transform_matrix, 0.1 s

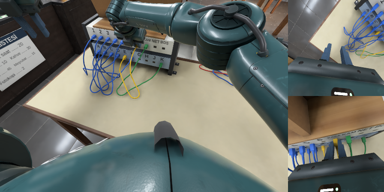R 631 118 159, 59 -12 -80, -20 -98 0, 13. L 475 421 263, 17 6 -98, 31 -95 -1, 30. Base. Head 8 52. Camera 103 10 462, 61 9 -79, 14 -99 0
right matrix: 0.784 -0.200 0.588 0.631 -0.161 -0.980 -0.120 0.118 0.600 0.000 -0.800 0.159; gripper: 0.013
left matrix: 0.935 0.313 0.166 0.475 0.307 -0.950 0.061 0.421 0.176 -0.006 -0.984 0.263; gripper: 0.030
base: 0.000 0.000 0.000
head: 0.140 0.908

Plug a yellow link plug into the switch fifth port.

right matrix: 0.784 -0.200 0.588 0.632 -0.161 -0.980 -0.120 0.118 0.600 0.000 -0.800 0.159; gripper: 0.028
left matrix: 0.935 0.312 0.165 0.475 0.307 -0.950 0.060 0.421 0.176 -0.006 -0.984 0.263
